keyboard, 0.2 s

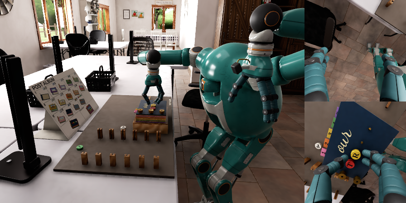R 9 391 1038, 1 100 0, 90 -1 43, 33, tips 0 -26 146, 12 25 147, -12 24 147. L 282 222 555, 0 100 0, -35 0 94, 126, tips 0 75 145, 12 -74 147, -12 -74 147. Base. Camera 1275, 0 35 94, 100 -1 0

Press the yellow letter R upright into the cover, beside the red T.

R> d1 r1 x1
